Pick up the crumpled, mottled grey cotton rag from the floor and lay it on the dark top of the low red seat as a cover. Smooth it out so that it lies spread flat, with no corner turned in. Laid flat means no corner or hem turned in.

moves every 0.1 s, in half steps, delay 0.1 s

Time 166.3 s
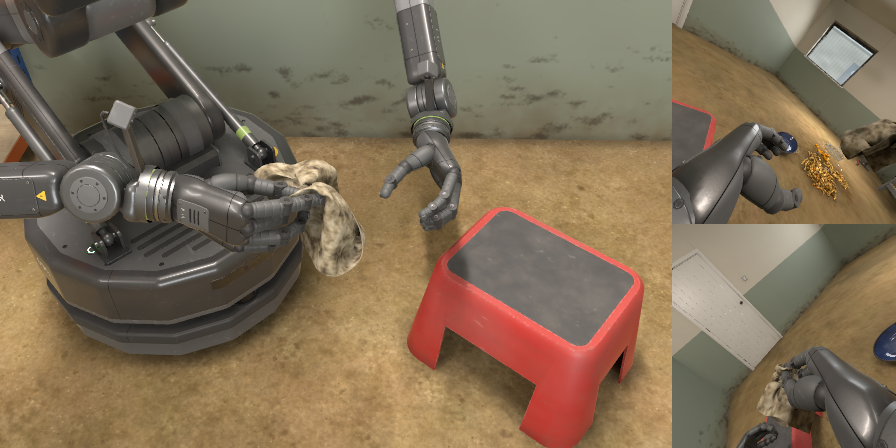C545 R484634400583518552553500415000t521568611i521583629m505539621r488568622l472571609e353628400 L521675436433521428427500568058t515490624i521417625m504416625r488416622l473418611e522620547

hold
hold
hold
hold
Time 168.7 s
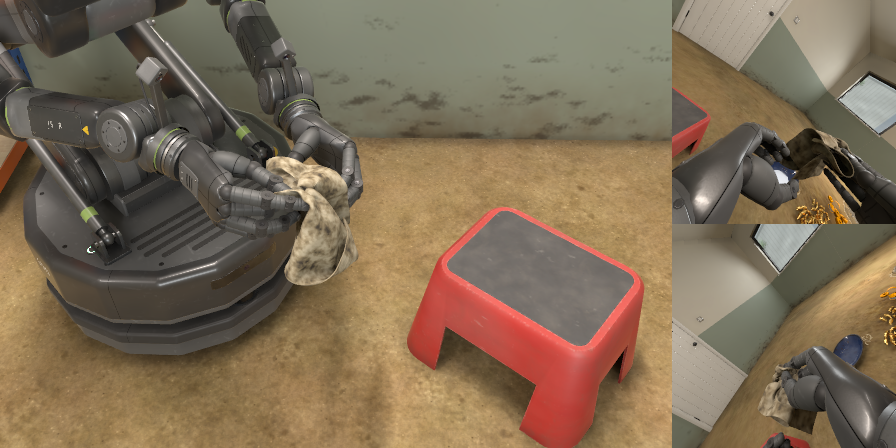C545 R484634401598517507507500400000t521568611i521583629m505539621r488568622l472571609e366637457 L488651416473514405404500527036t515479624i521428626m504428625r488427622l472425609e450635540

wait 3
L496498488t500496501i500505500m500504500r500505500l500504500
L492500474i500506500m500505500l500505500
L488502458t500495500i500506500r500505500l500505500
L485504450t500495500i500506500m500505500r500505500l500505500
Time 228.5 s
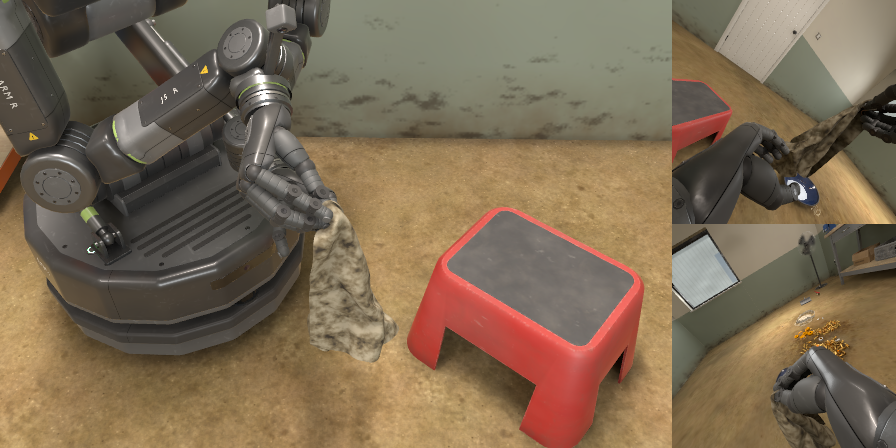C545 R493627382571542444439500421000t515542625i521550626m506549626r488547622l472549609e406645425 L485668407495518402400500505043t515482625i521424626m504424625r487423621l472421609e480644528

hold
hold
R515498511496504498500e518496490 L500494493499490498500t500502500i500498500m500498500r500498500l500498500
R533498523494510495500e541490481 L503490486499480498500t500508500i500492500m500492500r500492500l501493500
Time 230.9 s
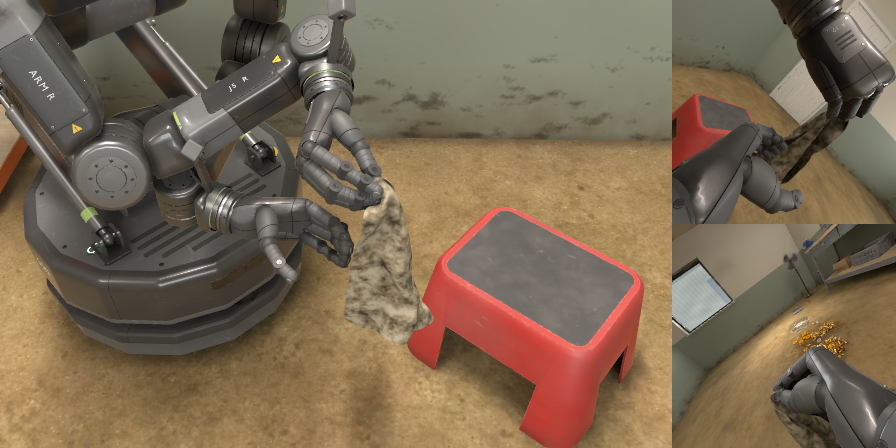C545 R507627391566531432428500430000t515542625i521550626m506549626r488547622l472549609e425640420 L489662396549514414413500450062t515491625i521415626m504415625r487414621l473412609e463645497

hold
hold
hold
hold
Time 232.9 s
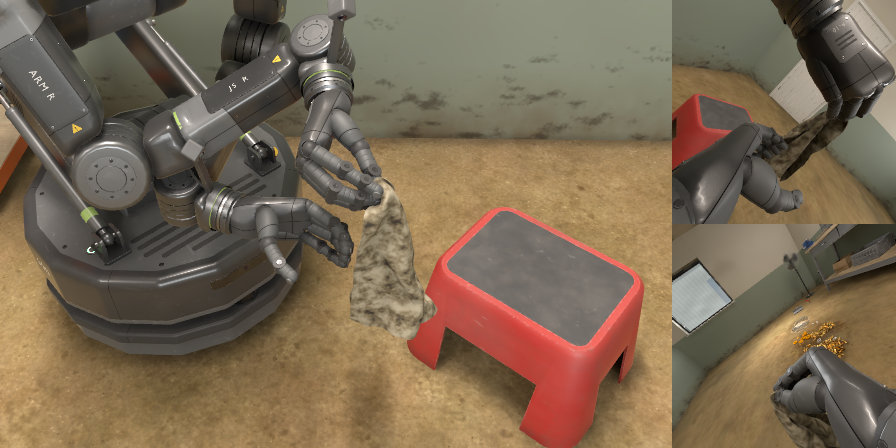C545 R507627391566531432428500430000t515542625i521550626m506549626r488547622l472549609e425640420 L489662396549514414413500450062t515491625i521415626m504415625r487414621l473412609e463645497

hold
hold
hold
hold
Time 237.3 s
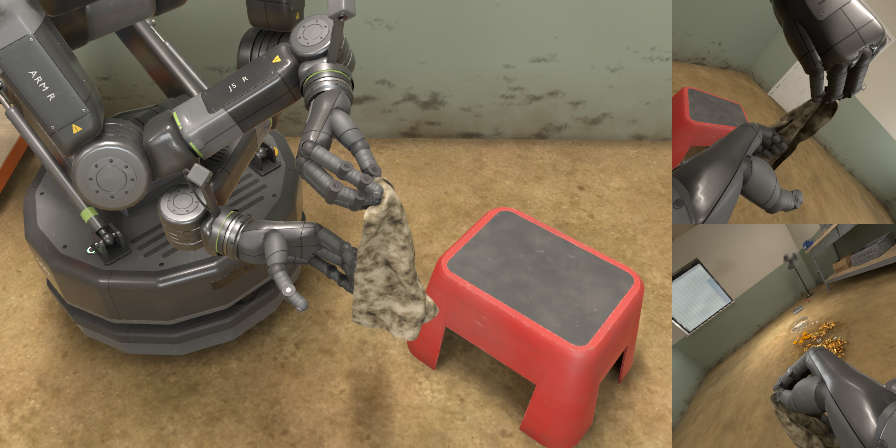C545 R507627391566531432428500430000t515542625i521550626m506549626r488547622l472549609e425640420 L493663384550514414413500450062t515491625i521415626m504415625r487414621l473412609e472643484

L508514465e519482450
L501520470e510480452
L496526476e502480454
L493528483e499482460
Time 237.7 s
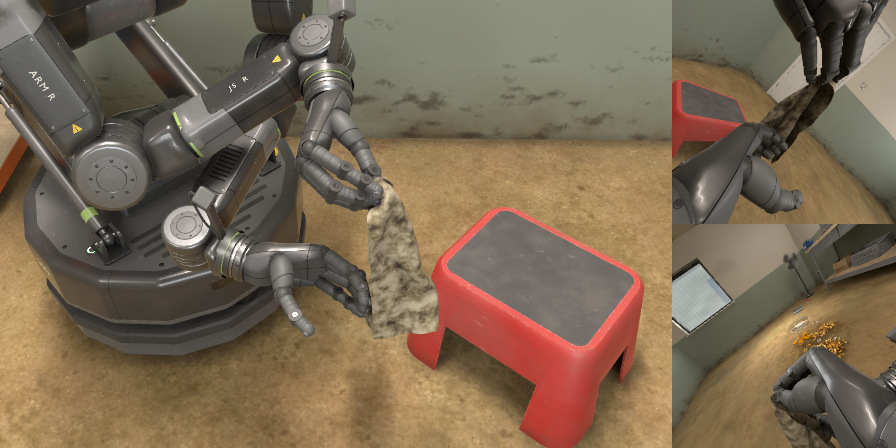C545 R507627391566531432428500430000t515542625i521550626m506549626r488547622l472549609e425640420 L495666378550514414413500450062t515491625i521415626m504415625r487414621l473412609e476640474

L494518492
hold
hold
R499498503
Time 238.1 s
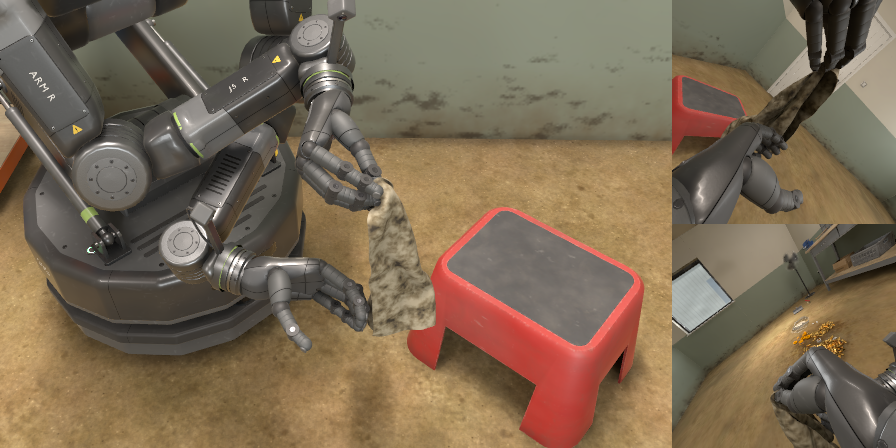C545 R507627391566531432428500430000t515542625i521550626m506549626r488547622l472549609e425640420 L494670376550514414413500450062t515491625i521415626m504415625r487414621l473412609e476637469

hold
hold
hold
hold
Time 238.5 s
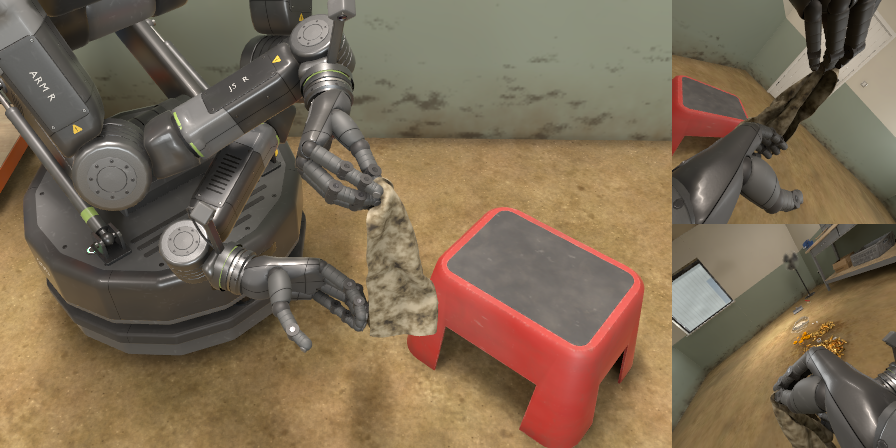C545 R507627391566531432428500430000t515542625i521550626m506549626r488547622l472549609e425640420 L494670376549514414413500450062t515491625i521415626m504415625r487414621l473412609e476637469

hold
hold
hold
hold
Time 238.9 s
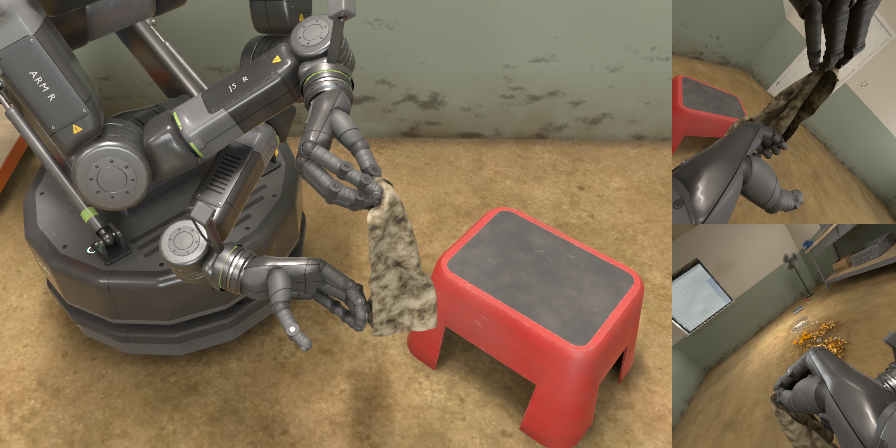C545 R507627391566531432428500430000t515542625i521550626m506549626r488547622l472549609e425640420 L494670376549514414413500450062t515491625i521415626m504415625r487414621l473412609e476637469

hold
hold
hold
hold
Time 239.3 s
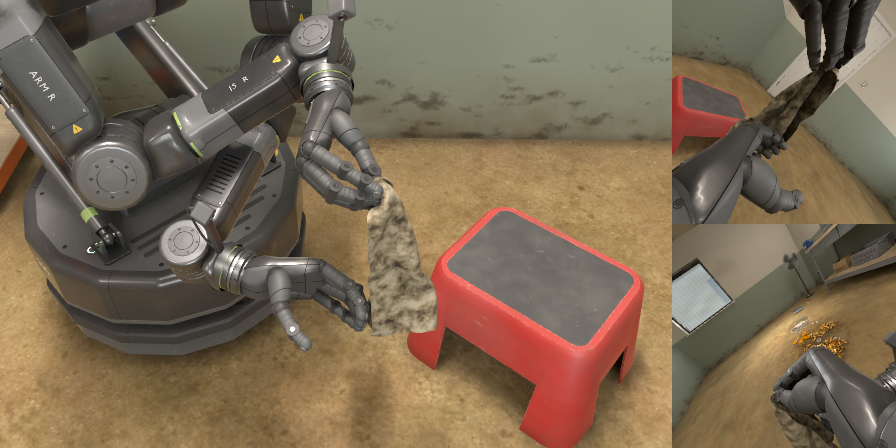C545 R507627391566531432428500430000t515542625i521550626m506549626r488547622l472549609e425640420 L494670376549514414413500450062t515491625i521415626m504415625r487414621l473412609e476637469

hold
hold
hold
hold
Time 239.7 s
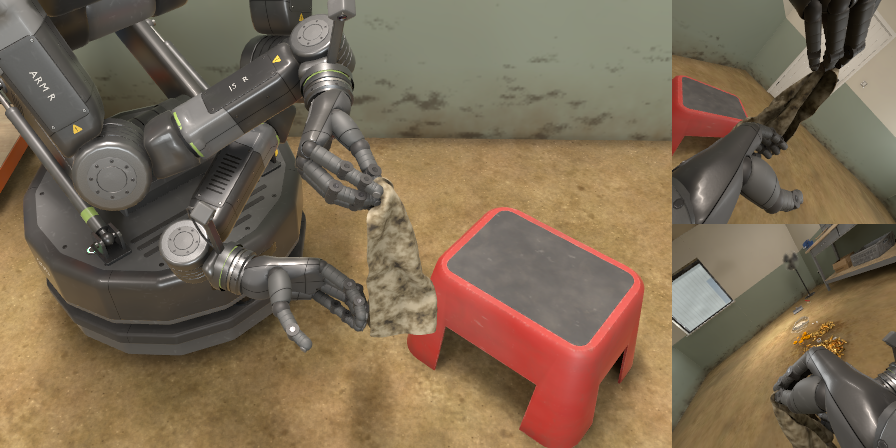C545 R507627391566531432428500430000t515542625i521550626m506549626r488547622l472549609e425640420 L494670376549514414413500450062t515491625i521415626m504415625r487414621l473412609e476637469

hold
hold
hold
hold
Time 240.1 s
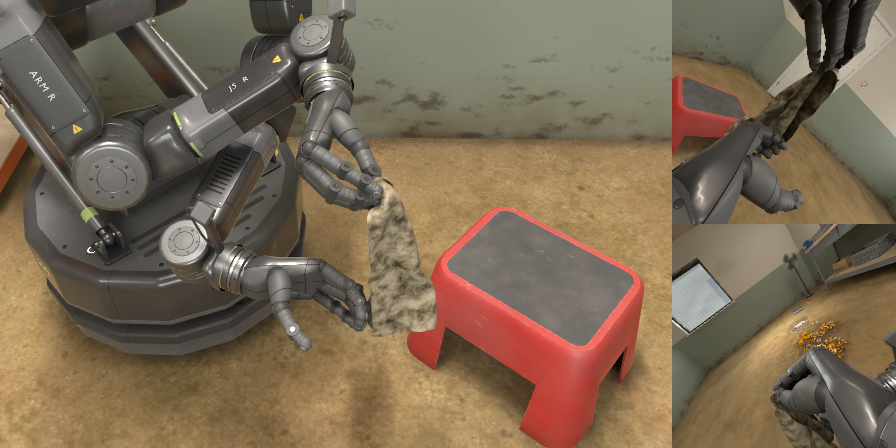C545 R507627391566531432428500430000t515542625i521550626m506549626r488547622l472549609e425640420 L494670376549514414413500450062t515491625i521415626m504415625r487414621l473412609e476637469

hold
L494492509490500500500e506500498
L489486520480498499500e513500501
L483480529471498501500e515502504
L480476534467498501500e512504506
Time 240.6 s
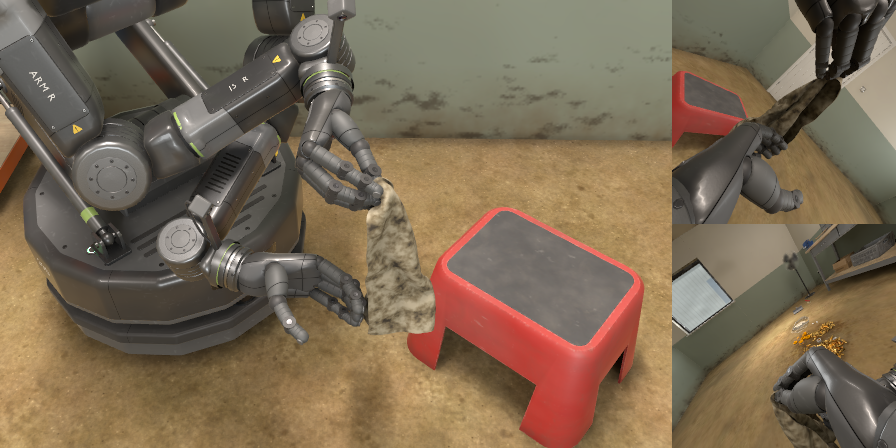C545 R507627391566531432428500430000t515542625i521550626m506549626r488547622l472549609e425640420 L493668378550507414414496450062t515491625i521415626m504415625r487414621l473412609e477637470

L479474536464498501500e508506511
L483468539466498500500e505508518
L491458536477500499500e515510526
L498450533487500499500e528510529
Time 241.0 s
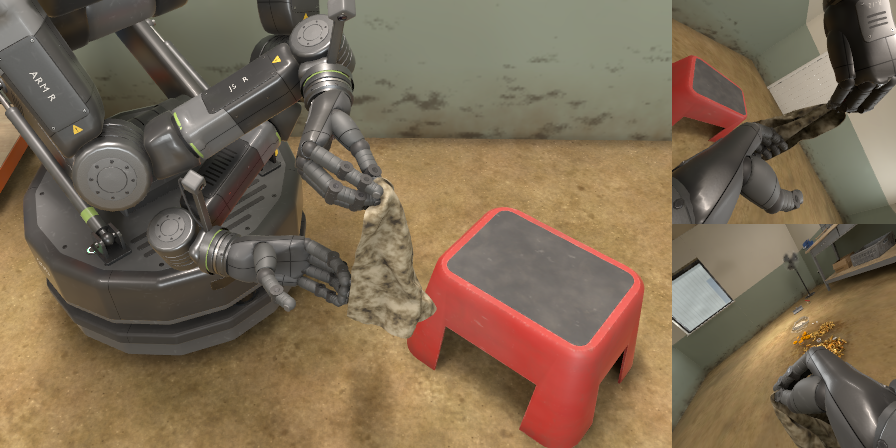C545 R507627391566531432428500430000t515542625i521550626m506549626r488547622l472549609e425640420 L489662385551487415414484451062t515491625i521415626m504415625r487414621l473412609e479639472

L505452528e533510526
L506462523e525506519
L504476512e514502510
L501488504
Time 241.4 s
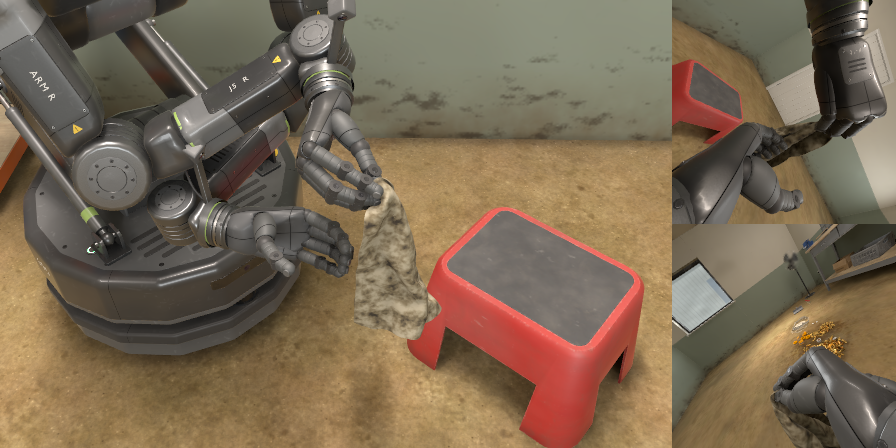C545 R507627391566531432428500430000t515542625i521550626m506549626r488547622l472549609e425640420 L490653391551484415414483452062t515491625i521415626m504415625r487414621l473412609e485641478

hold
hold
hold
hold
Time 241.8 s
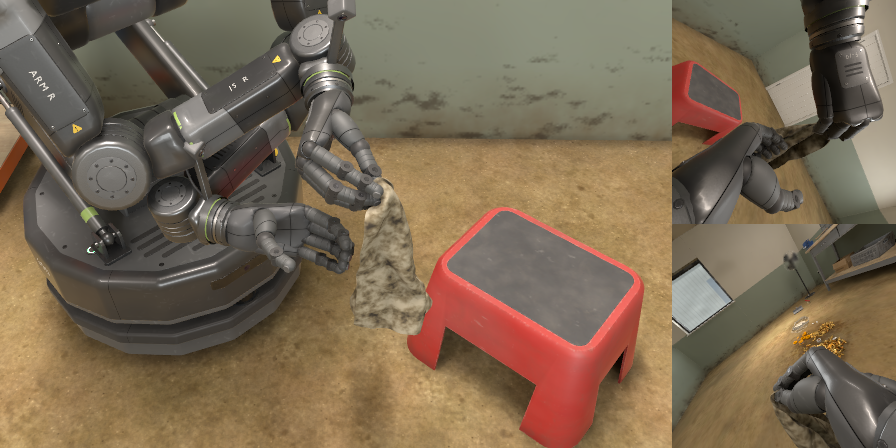C545 R507627391566531432428500430000t515542625i521550626m506549626r488547622l472549609e425640420 L490653391551484415414483452062t515491625i521415626m504415625r487414621l473412609e485641478

hold
hold
hold
hold
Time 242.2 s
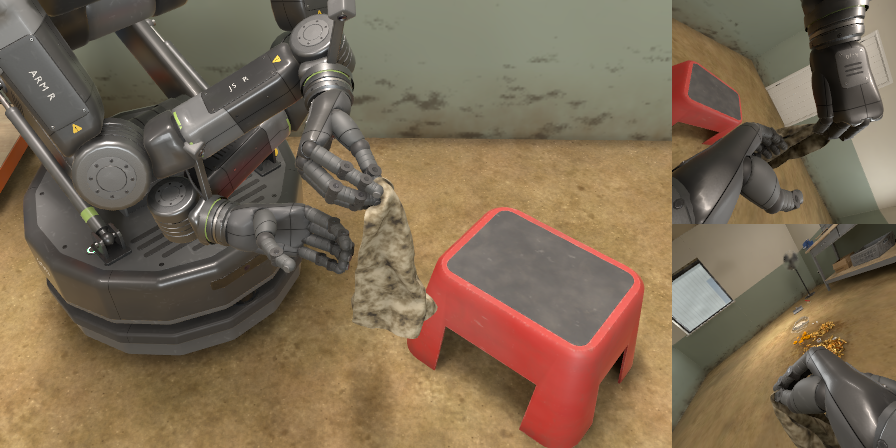C545 R507627391566531432428500430000t515542625i521550626m506549626r488547622l472549609e425640420 L490653391551484415414483452062t515491625i521415626m504415625r487414621l473412609e485641478

hold
hold
hold
hold
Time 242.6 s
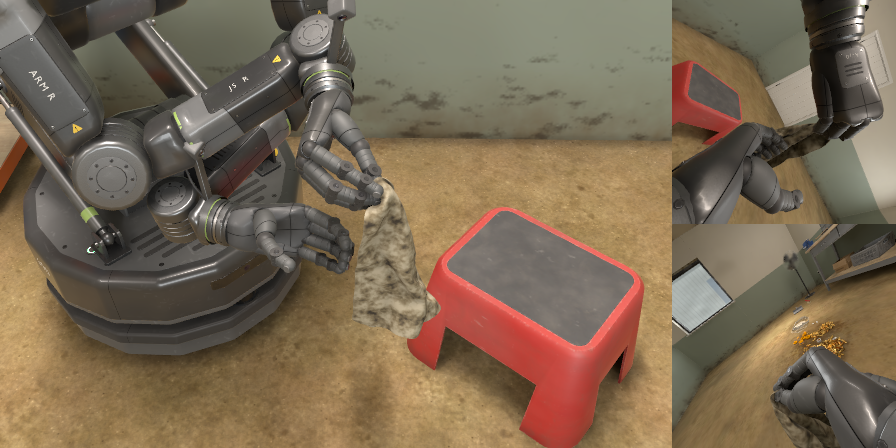C545 R507627391566531432428500430000t515542625i521550626m506549626r488547622l472549609e425640420 L490653391551484415414483452062t515491625i521415626m504415625r487414621l473412609e485641478

hold
hold
hold
hold
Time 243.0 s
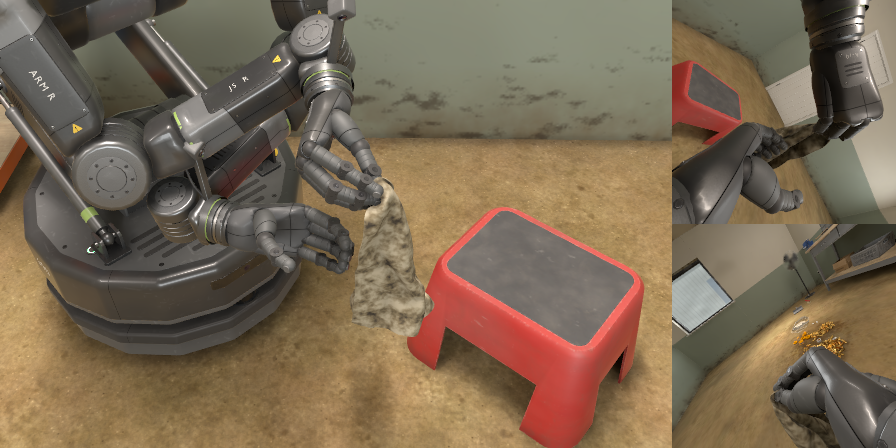C545 R507627391566531432428500430000t515542625i521550626m506549626r488547622l472549609e425640420 L490653391551484415414483452062t515491625i521415626m504415625r487414621l473412609e485641478

hold
hold
hold
hold
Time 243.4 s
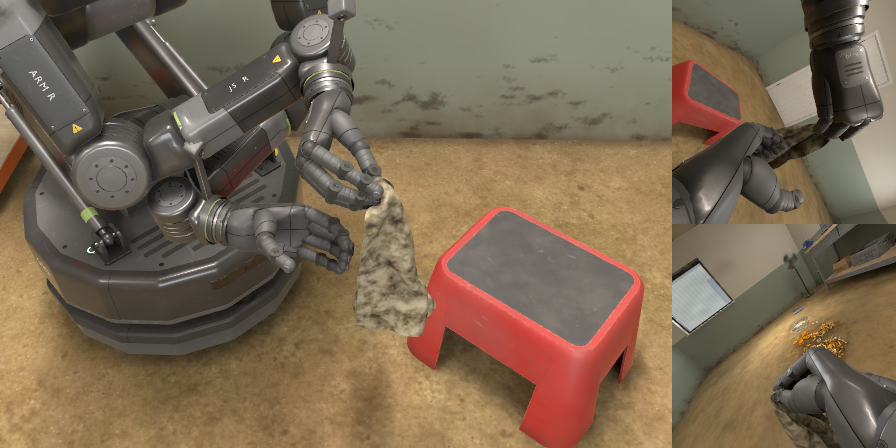C545 R507627391566531432428500430000t515542625i521550626m506549626r488547622l472549609e425640420 L490653391551484415414483452062t515491625i521415626m504415625r487414621l473412609e485641478

hold
hold
hold
hold
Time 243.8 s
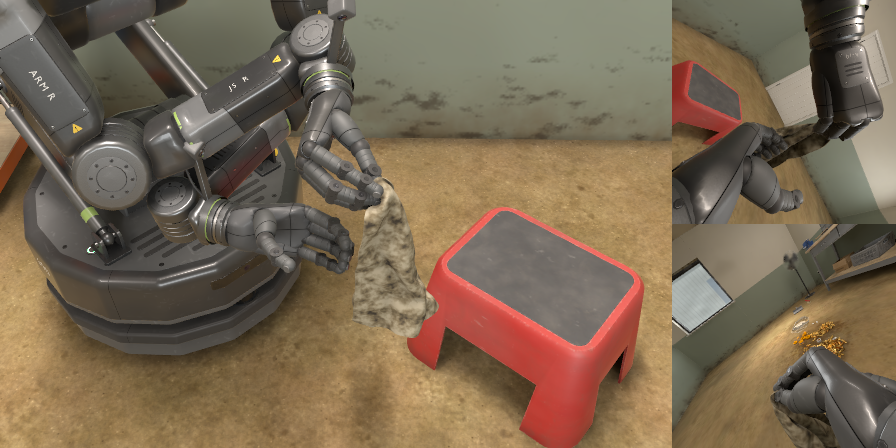C545 R507627391566531432428500430000t515542625i521550626m506549626r488547622l472549609e425640420 L490653391551484415414483452062t515491625i521415626m504415625r487414621l473412609e485641478

hold
hold
hold
hold
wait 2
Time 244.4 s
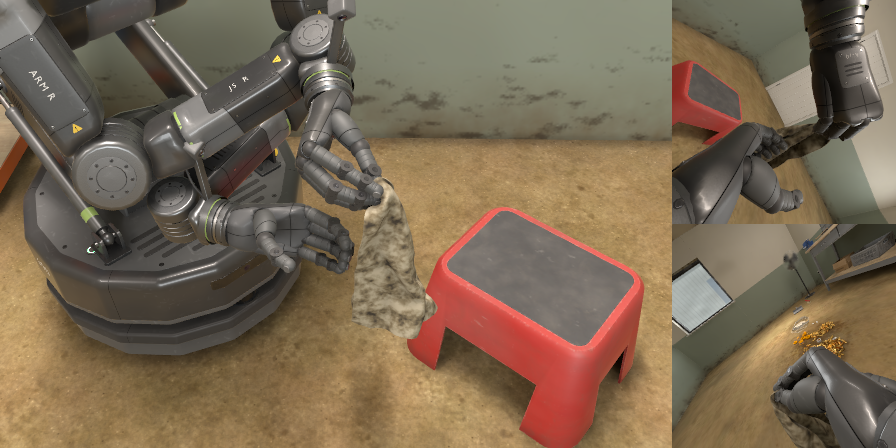C545 R507627391566531432428500430000t515542625i521550626m506549626r488547622l472549609e425640420 L490653391551484415414483452062t515491625i521415626m504415625r487414621l473412609e485641478

hold
hold
hold
hold
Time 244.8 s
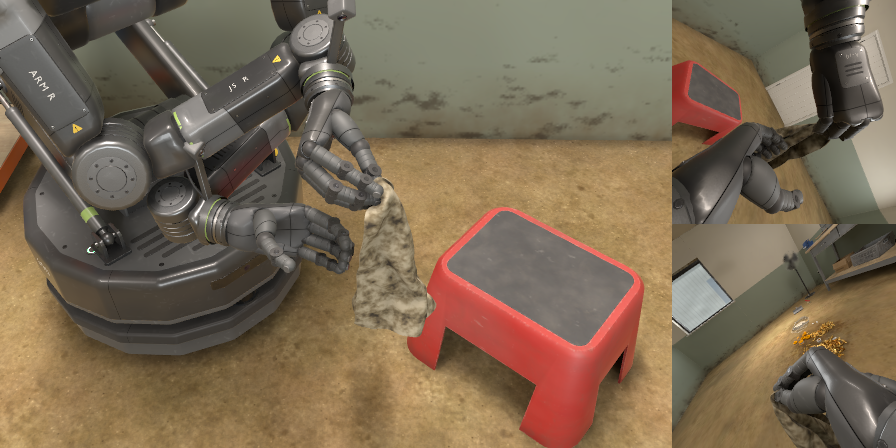C545 R507627391566531432428500430000t515542625i521550626m506549626r488547622l472549609e425640420 L490653391551484415414483452062t515491625i521415626m504415625r487414621l473412609e485641478

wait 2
L503496491
L509492482
L516492474
L518494473
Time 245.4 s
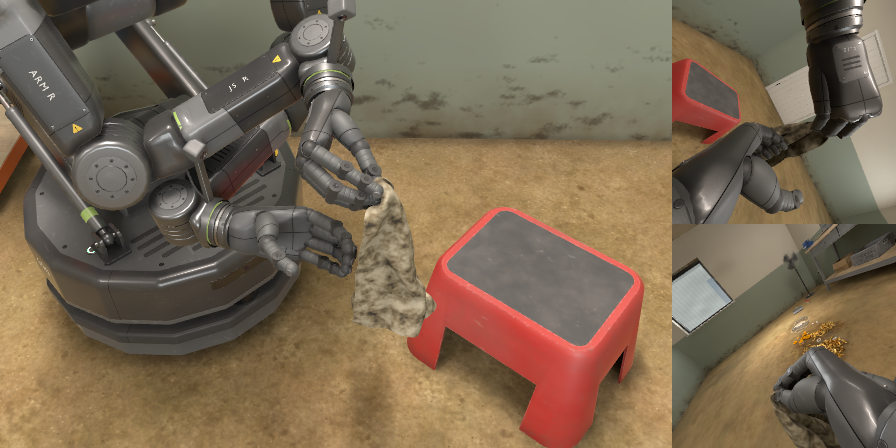C545 R507627391566531432428500430000t515542625i521550626m506549626r488547622l472549609e425640420 L491652388551484415414483452062t515491625i521415626m504415625r487414621l473412609e485640477

L518496473
L519496475
L519498475
L515500473e505488475
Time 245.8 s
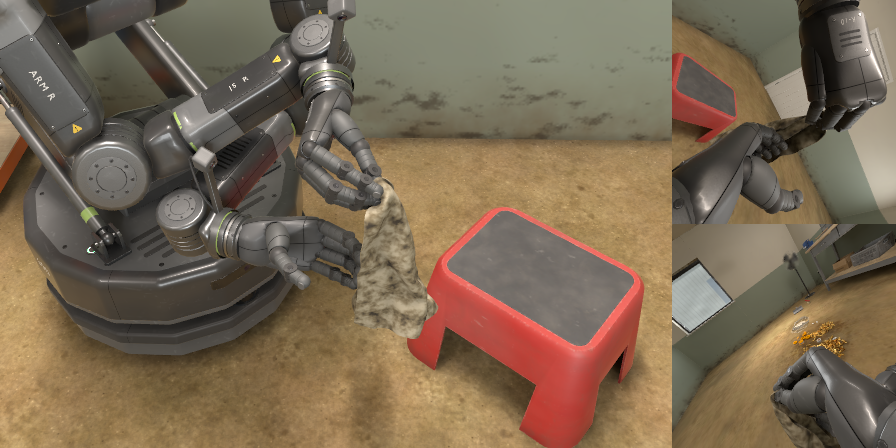C545 R507627391566531432428500430000t515542625i521550626m506549626r488547622l472549609e425640420 L495652383551484415414483452062t515491625i521415626m504415625r487414621l473412609e485639474

L509502472e501486470
L506502474e499486471
L504500485e497490482
Le500496493
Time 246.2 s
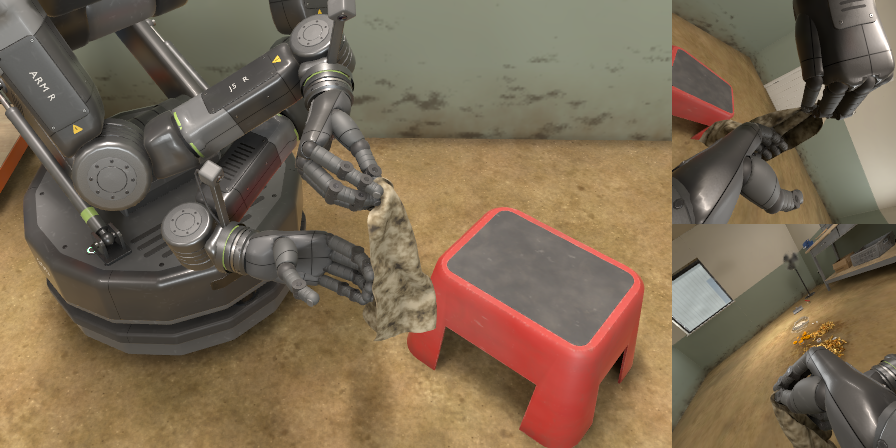C545 R507627391566531432428500430000t515542625i521550626m506549626r488547622l472549609e425640420 L497653378551484415414483452062t515491625i521415626m504415625r487414621l473412609e485636468

hold
hold
hold
L498498501
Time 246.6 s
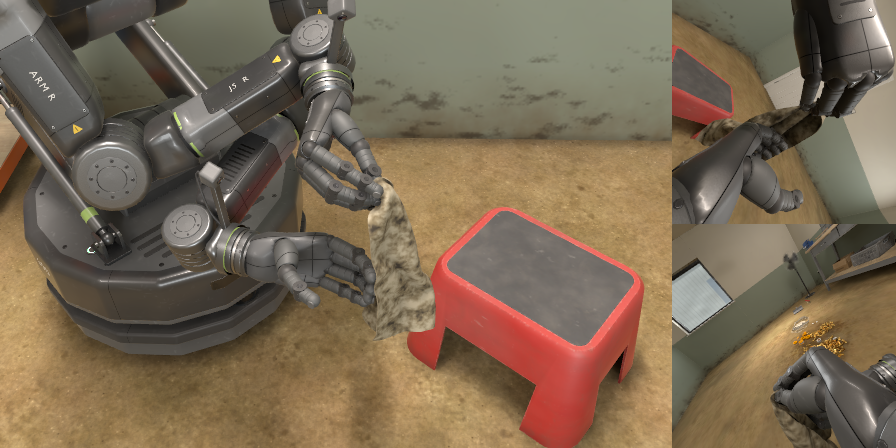C545 R507627391566531432428500430000t515542625i521550626m506549626r488547622l472549609e425640420 L497653377551484415414483452062t515491625i521415626m504415625r487414621l473412609e486636468

hold
hold
hold
hold
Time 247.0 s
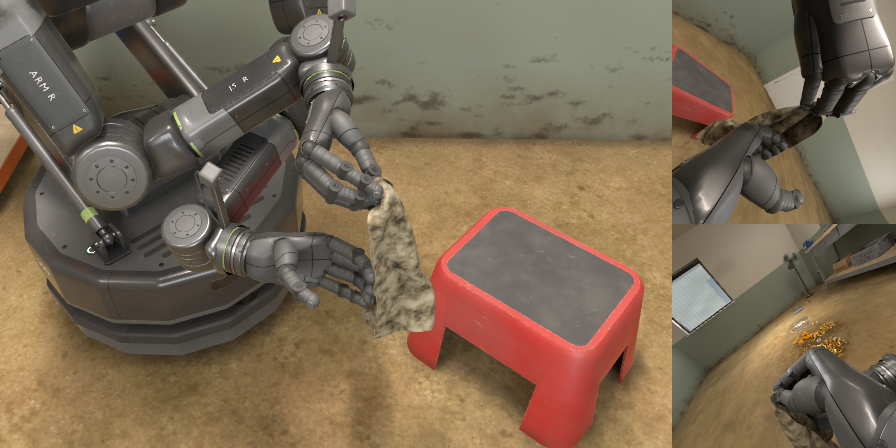C545 R507627391566531432428500430000t515542625i521550626m506549626r488547622l472549609e425640420 L497653377551484415414483452062t515491625i521415626m504415625r487414621l473412609e485636468

hold
hold
hold
hold
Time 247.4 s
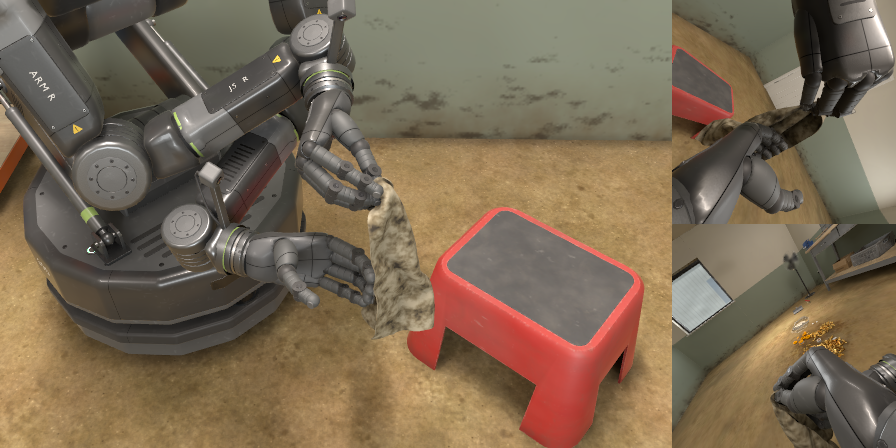C545 R507627391566531432428500430000t515542625i521550626m506549626r488547622l472549609e425640420 L497653377551484415414483452062t515491625i521415626m504415625r487414621l473412609e485636468

hold
hold
hold
hold
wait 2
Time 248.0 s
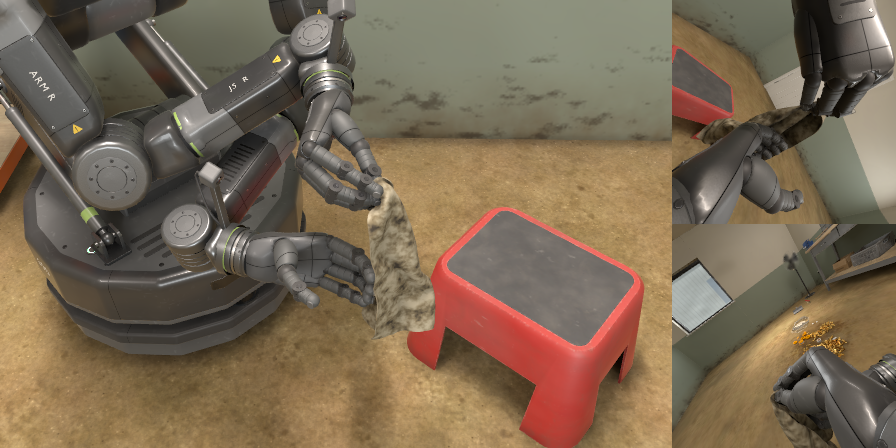C545 R507627391566531432428500430000t515542625i521550626m506549626r488547622l472549609e425640420 L497653377551484415414483452062t515491625i521415626m504415625r487414621l473412609e485636468

hold
hold
hold
hold
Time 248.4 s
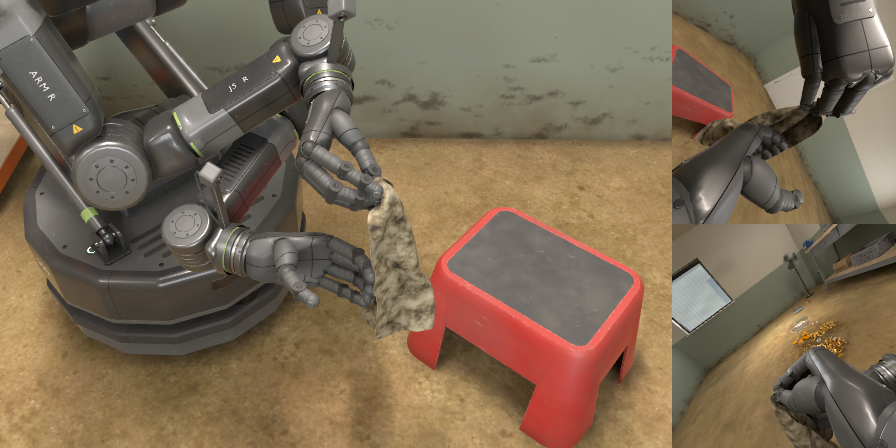C545 R507627391566531432428500430000t515542625i521550626m506549626r488547622l472549609e425640420 L497653377551484415414483452062t515491625i521415626m504415625r487414621l473412609e485636468

L490500514t500499500i500501500m500502500r500502500l500501500
L480504531t500496500i500505500m500505500r500505500l500505500
L471510549503502501500m500505500r500505500
R498496501502500499500 L469514558506504498500t500496500i500505500m500505500r500505500l500504500e510520542
R497498499505500494500e500500493 L474522564512510496500t500496500i500503500l500502500e522520553
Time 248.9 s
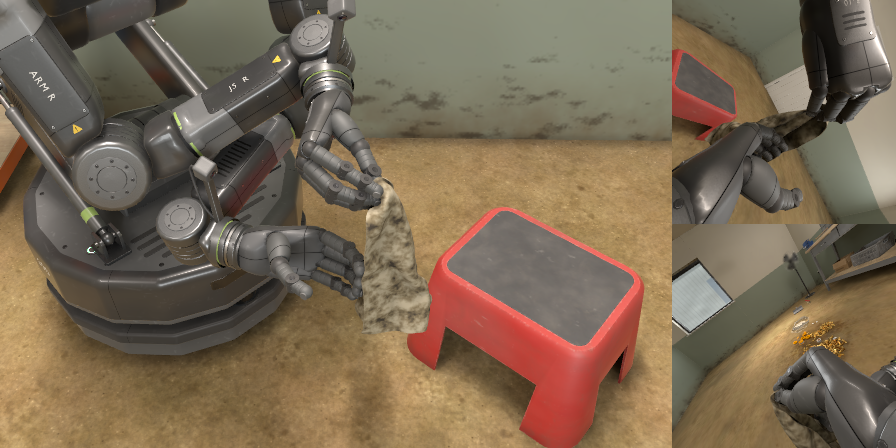C545 R507627391566531432428500430000t515542625i521550626m506549626r488547622l472549609e425640420 L494654382550485415414483452055t515489625i521419626m504419625r487418621l473417609e485638472

R496498498510498490500e499498488 L478528564518516497500t500492499i500504499m500502499r500506500l500506500
R495498496517498483500e496496481 L487530558522520497500t500499500i500501500m500501500r500501500l500501500e533518572
R495498496524498478500e494496477 L493530553524522496500t499500500e531516576
R495496496528496473500e494494467 L497530548525524495500t500502500e536510573
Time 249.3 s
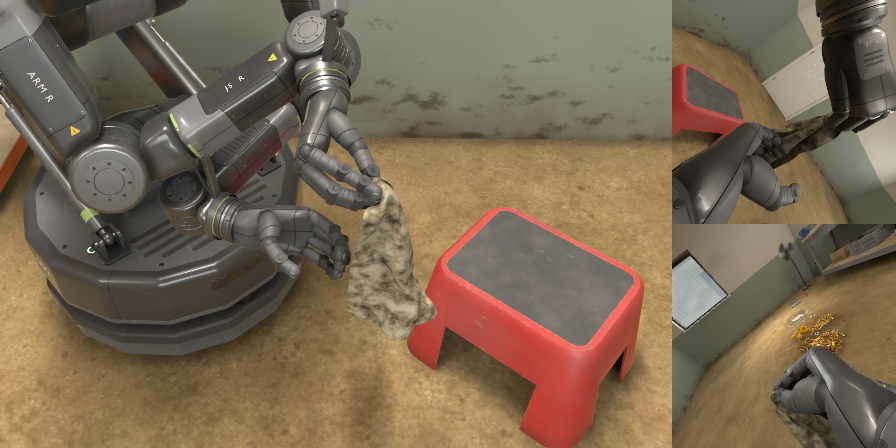C545 R506627391569531435429509430000t515542625i521550626m506549626r488547622l472549609e424640418 L489660394542494409409489459046t515483624i521423625m504422625r487423621l473421609e490642484

R495496496529496472500e492494464 L499530547527524496500
R494498495529496472500 L497526538524520496500
R494498495529496472500e481508496 L499518530518514497500
R492500496529496472500e474514515 L499510516510508498500
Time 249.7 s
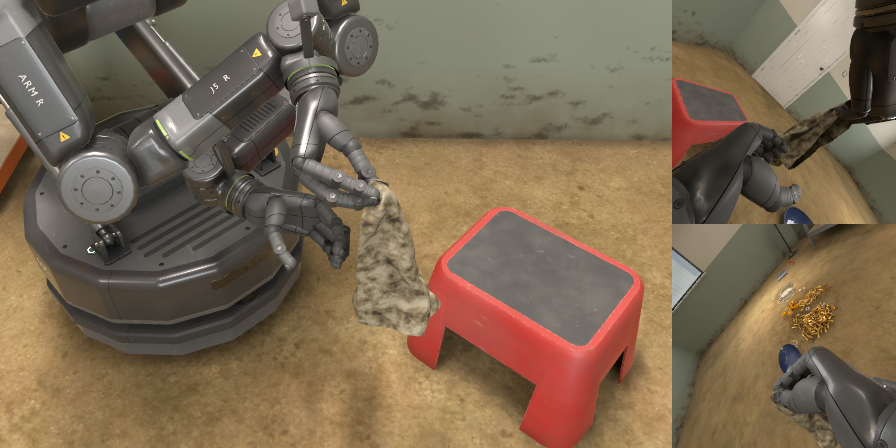C545 R506627390576530442435535433000t515542625i521551626m506550626r488547622l472549609e422639412 L488667403527510404404498472048t515485624i521422626m504422625r487422621l473419609e498643497

R492498496531496474500e473514524
R492498496529496472500e474514525 L500498500
R494498495529496472500e473512521
R494502495529496472500e473514528
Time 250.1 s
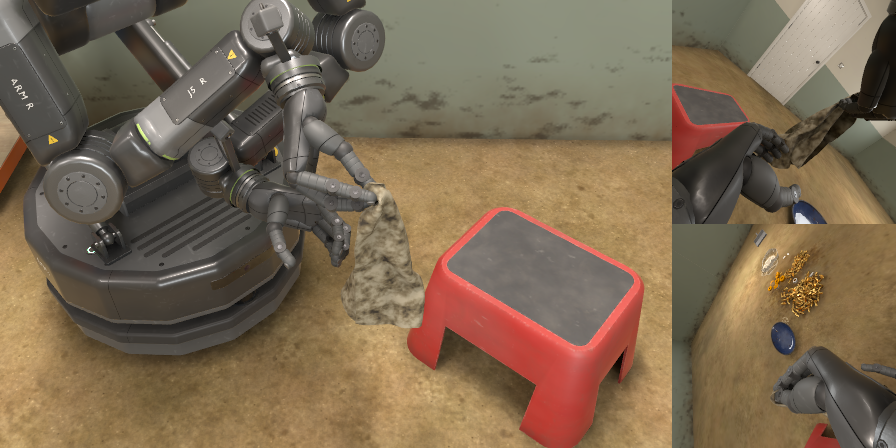C545 R505627389583527451446560441000t515542625i522551626m506550626r488547622l472549609e417641416 L487668405524514404403500476048t515485624i521422626m504422625r487421621l473419609e500643499

R494498495529496472500
R493500497529496472500
R492498496529496472500
R492500496529496472500e475508530
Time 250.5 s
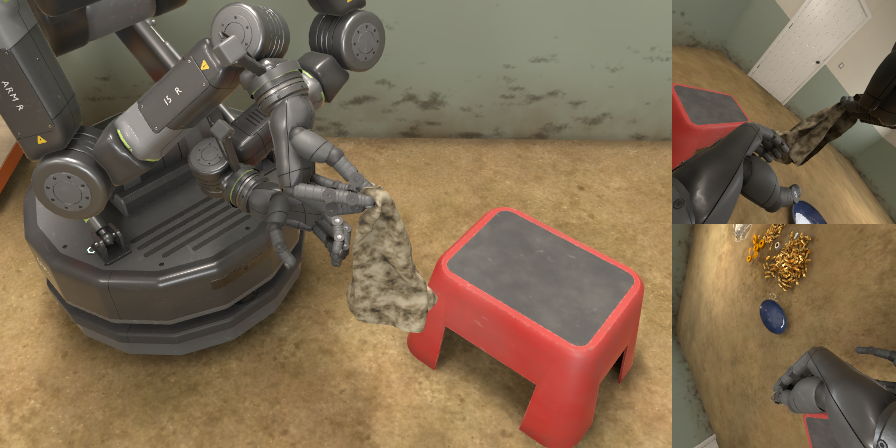C545 R504627389589520458460580454000t515542625i522551626m506550626r488547622l472549609e412644421 L488668405524514404403500476048t515485624i521422626m504422625r487421621l473419609e500643499

R494500495529496472500e477506538
R496500498528496473500e479506539
R496500498524496476500
R494500499521498481500
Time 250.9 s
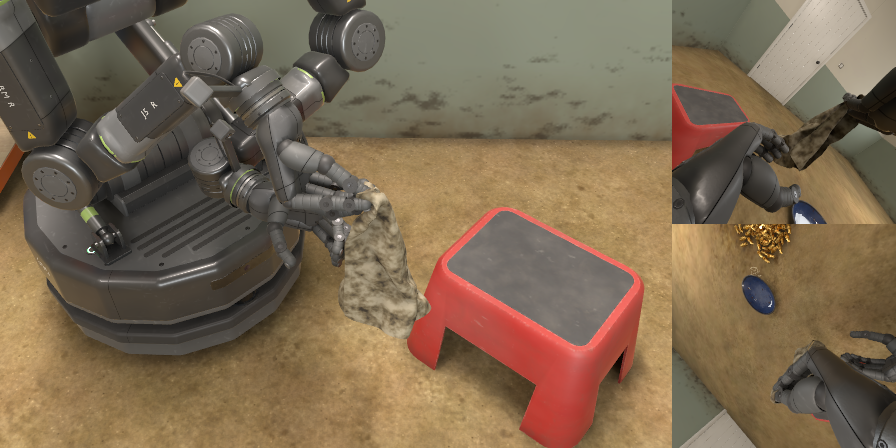C545 R503627388593511464478593471000t515542625i522551626m506550626r488547622l472549609e407645428 L488668405524514404403500476048t515485624i521422626m504422625r487421621l473419609e500643499

R496498498514498485500e491502518
R497498499509500492500
hold
hold
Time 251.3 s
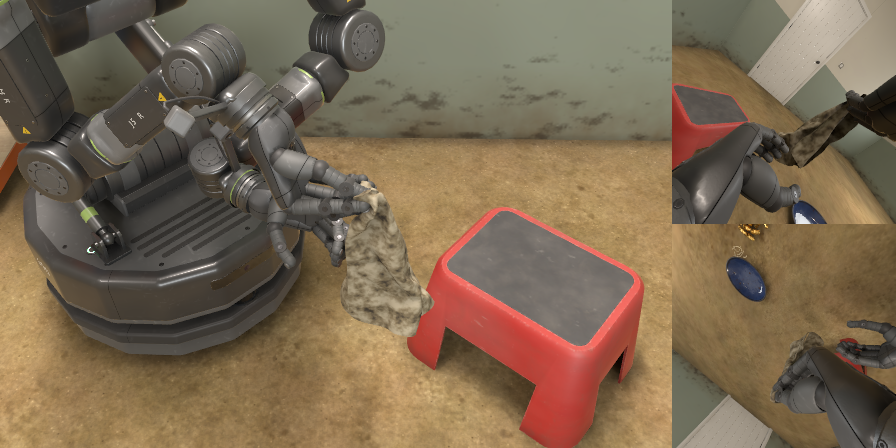C545 R503627387594505466488598482000t515542625i522551626m506550626r488547622l472549609e405646432 L488668405524514404403500476048t515485624i521422626m504422625r487421621l473419609e500643499

hold
hold
hold
hold
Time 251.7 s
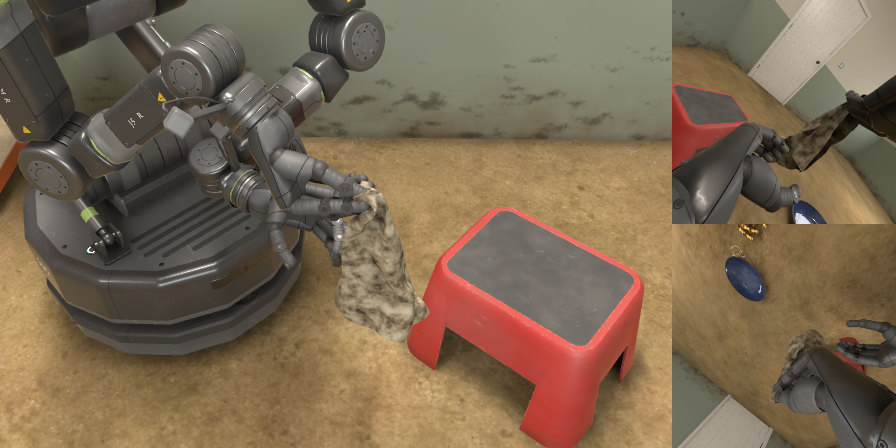C545 R503627387594505466488598482000t515542625i522551626m506550626r488547622l472549609e405646432 L488668405524514404403500476048t515485624i521422626m504422625r487421621l473419609e500643499

hold
hold
hold
hold
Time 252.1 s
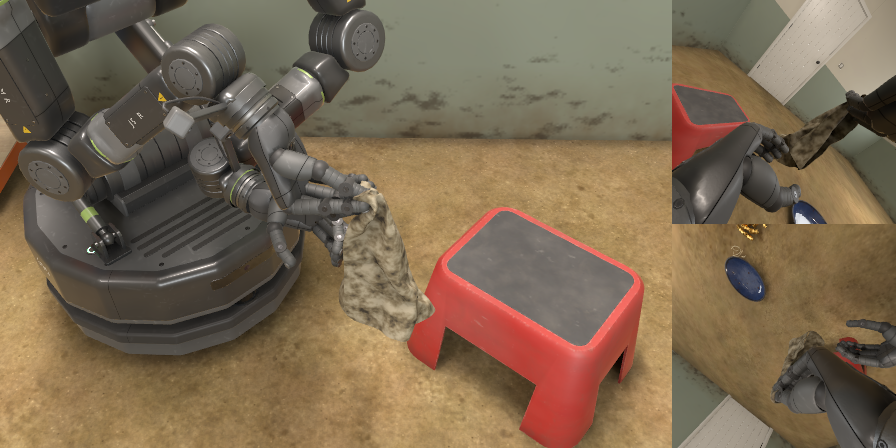C545 R503627387594505466488598482000t515542625i522551626m506550626r488547622l472549609e405646432 L488668405524514404403500476048t515485624i521422626m504422625r487421621l473419609e500643499

hold
hold
hold
hold
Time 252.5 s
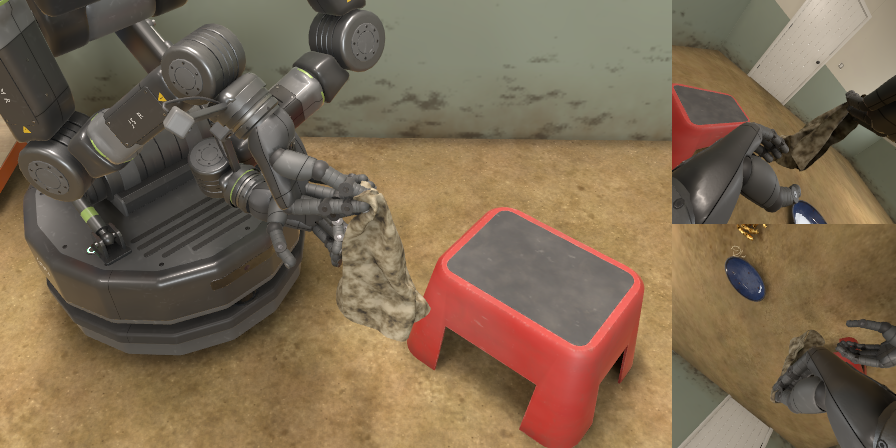C545 R503627387594505466488598482000t515542625i522551626m506550626r488547622l472549609e405646432 L488668405524514404403500476048t515485624i521422626m504422625r487421621l473419609e500643499

hold
hold
hold
hold
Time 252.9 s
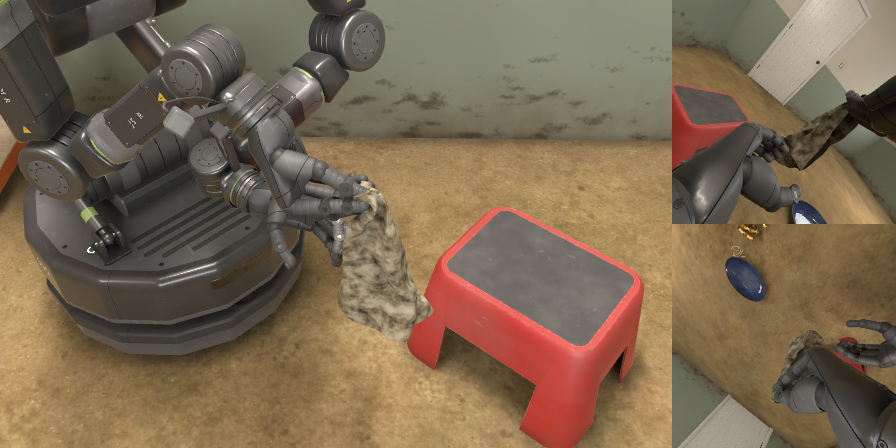C545 R503627387594505466488598482000t515542625i522551626m506550626r488547622l472549609e405646432 L488668405524514404403500476048t515485624i521422626m504422625r487421621l473419609e500643499

hold
hold
hold
hold
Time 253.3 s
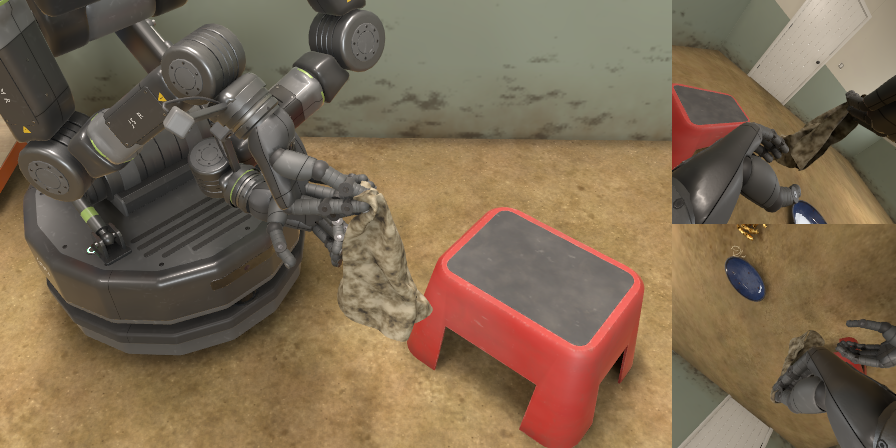C545 R503627387594505466488598482000t515542625i522551626m506550626r488547622l472549609e405646432 L488668405524514404403500476048t515485624i521422626m504422625r487421621l473419609e500643499

hold
R500494500 L501498502t500499500i500501500m500501500
R498478501e512498486 L516506506497498499500t500497500i500502500r500502500l500502500
R498458501e525496480 L536514509497496499500t500491499i500505499m500502499
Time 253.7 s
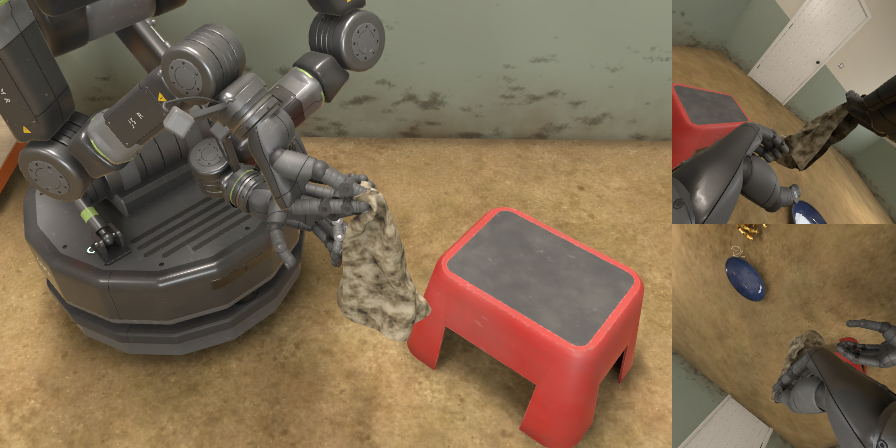C545 R503627387594505466488598482000t515542625i522551626m506550626r488547622l472549609e405646432 L488668405524514404403500476048t515485624i521422626m504422625r487421621l473419609e500643499

R499448503500498500500e533494477 L552522512497496499500t500497500i500502500m500501500
R501450502e535492480 L559526515497494499500t500501500i500499500
R500468500e522494487 L565530516497494499500i500498500
R500486500e510498493 L562528515497494499500i500499500
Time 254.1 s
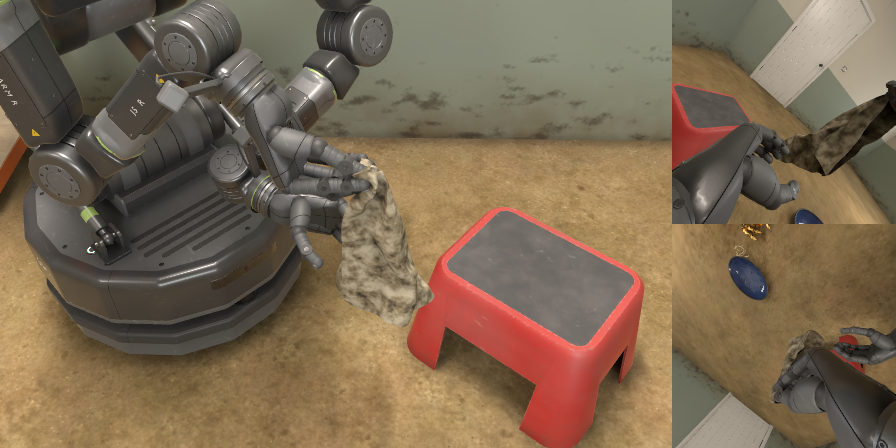C545 R503619388594505466488598482000t515542625i522551626m506550626r488547622l472549609e410645428 L497672407527512404404500473041t515480624i521425625m504423625r487423621l473421609e503642502

L556524514497494499500
L545518512
L525510507
L509502503
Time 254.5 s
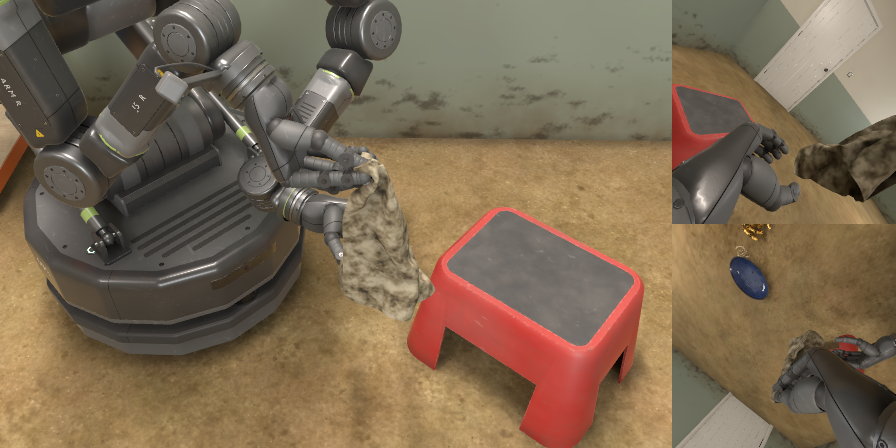C545 R503617387594506466488598482000t515542625i522551626m506550626r488547622l472549609e412645427 L508678410530510405405500469044t515482624i521424625m504423625r487423621l473421609e507641504

hold
hold
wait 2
R496498501494498499500 L497498509499504503500
R493498500487494502500e477502477 L495498521497510507500
